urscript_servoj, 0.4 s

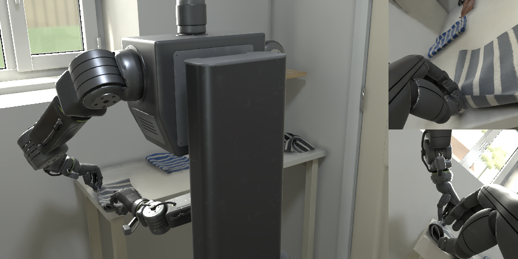R joints -2 3 -62 77 -102 -53 110, 396 85 833, 78 14 -61, 60 11 79, 18, tips 12 24 105, 18 54 106, 3 54 105, -11 55 102, -23 56 92. L joints 50 20 -68 42 120 -45 -88, 591 79 825, 9 -26 -96, -30 91 -28, 0, tips 12 -37 102, 17 -47 105, 3 -46 104, -11 -43 103, -24 -45 92. Torso joints 825. Base. Camera -728 484 1420, 82 -50 -29, -53 -85 -3
servoj([-0.0358, 0.0547, -1.0754, 1.3453, -1.7846, -0.9310, 1.9254]) # right
rq_move(199) # right
set_thumb([0.012, 0.024, 0.105]) # right
set_index([0.018, 0.054, 0.106]) # right
set_middle([0.003, 0.054, 0.105]) # right
set_ring([-0.011, 0.055, 0.102]) # right
set_little([-0.023, 0.056, 0.092]) # right
servoj([0.8658, 0.3403, -1.1869, 0.7262, 2.0913, -0.7854, -1.5304]) # left
rq_move(255) # left
set_thumb([0.012, -0.037, 0.102]) # left
set_index([0.017, -0.047, 0.105]) # left
set_middle([0.003, -0.046, 0.104]) # left
set_ring([-0.011, -0.043, 0.103]) # left
set_little([-0.024, -0.045, 0.092]) # left
set_torso([0.825])
set_base([0.000, 0.000, 0.0000])

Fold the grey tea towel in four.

servoj([-0.0420, 0.0606, -1.0751, 1.3590, -1.7832, -0.9307, 1.9188]) # right
set_little([-0.023, 0.057, 0.092]) # right
servoj([0.8662, 0.3592, -1.1849, 0.7450, 2.0897, -0.7906, -1.5234]) # left
rq_move(203) # left
set_thumb([0.013, -0.022, 0.105]) # left
set_index([0.018, -0.056, 0.105]) # left
set_middle([0.004, -0.056, 0.106]) # left
set_ring([-0.011, -0.053, 0.102]) # left
set_little([-0.023, -0.055, 0.092]) # left
